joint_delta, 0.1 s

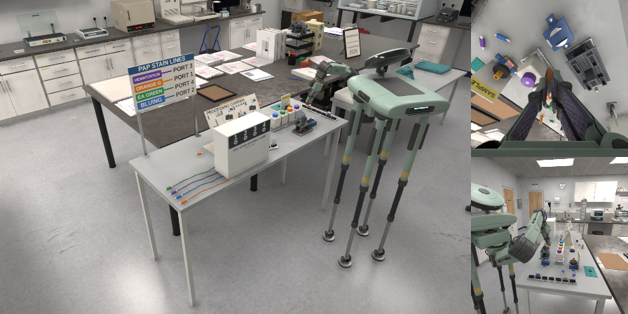R joints 11 114 -51 120 117 -98 37, 409 326 1082, 14 27 -95, -99 12 -11, 6. Torso joints 600. Base. Camera -1585 1237 2023, 82 -16 -55, -20 -98 -1

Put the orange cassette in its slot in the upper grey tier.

R429511491470507504451494 B500500500
